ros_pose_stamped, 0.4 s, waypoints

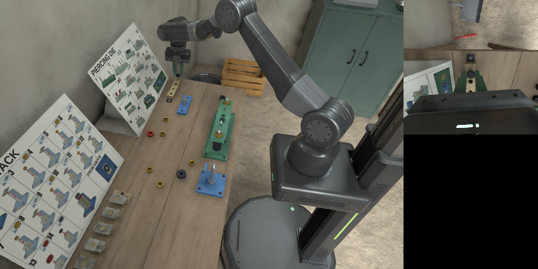R 606 -450 55, 0 0 -100, -100 -2 0, 18. Base. Camera 381 665 775, 6 -71 -70, -99 -14 6
pose: {position: {x: 0.6063, y: -0.4502, z: 0.0555}, orientation: {x: -0.716, y: 0.699, z: 0.000, w: 0.002}}
gripper: {position: 0.0183}
base: {forward: 0.0000, left: 0.0000, turn_left: 0.000}

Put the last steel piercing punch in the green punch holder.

pose: {position: {x: 0.6037, y: -0.4462, z: 0.0874}, orientation: {x: -0.716, y: 0.698, z: 0.000, w: 0.003}}
gripper: {position: 0.0095}
base: {forward: 0.0000, left: -0.0002, turn_left: 0.000}
